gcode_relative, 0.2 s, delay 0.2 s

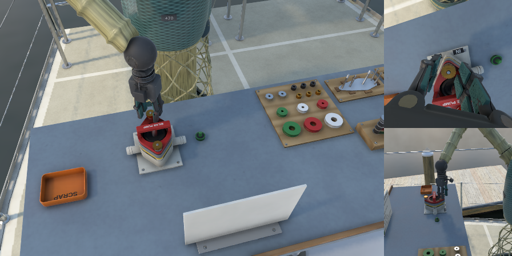R 628 -88 121, 0 0 -100, 40 91 0, 41. Base. Camera 1305 -17 879, -62 6 -78, 10 100 0

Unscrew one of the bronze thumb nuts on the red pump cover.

G91 G1 X0.0 Y-0.2 Z-0.3 A0.0 B-0.2 C0.0 S40.9
